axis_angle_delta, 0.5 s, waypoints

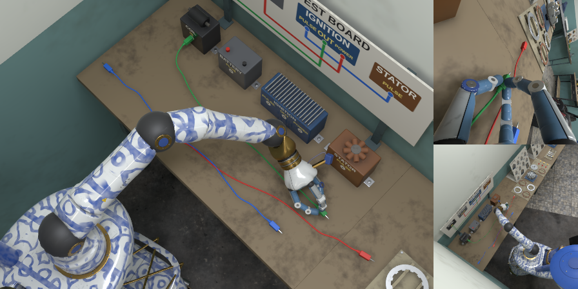R 490 -488 34, -27 -77 -58, -91 1 41, 7, tips 0 -14 146, 5 3 142, -12 9 146. Camera 6 -545 1550, 30 24 -92, 53 -85 -5

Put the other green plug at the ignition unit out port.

position: 0.0 0.0 1.1; rotation: -0.02 0.98 -0.21 0.1; gripper: 0.8; thumb: 0.0 0.2 -0.1; index: 0.4 0.2 0.2; middle: 0.0 -0.4 0.0
